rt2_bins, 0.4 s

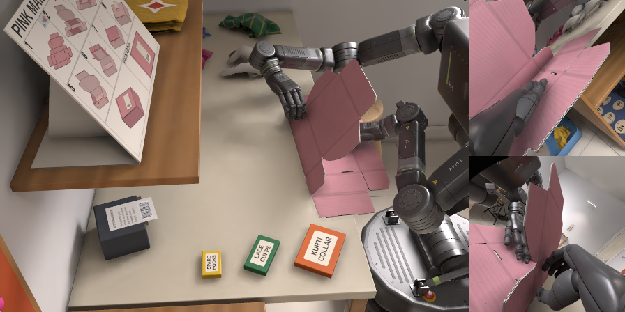R 533 -111 850, -17 45 -87, -39 78 48, 30, tips 15 24 124, 22 70 125, 4 69 125, -12 70 122, -28 72 109. L 376 -34 759, 32 -5 -95, -89 32 -31, 28, tips 55 -104 74, 28 -142 98, 5 -153 103, -17 -142 100, -40 -122 86. Base. Camera 784 1086 1750, -4 -75 -66, -100 7 -2

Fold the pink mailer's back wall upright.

0 130 127 129 138 135 124 168 128 128 128 128 128 128 128 128 128 128 128 128 128 128 128 128 128 128 128 128 128 219 128 128 128 127 127 127 128 128 127 128 126 127 128 128 128 128 128 128
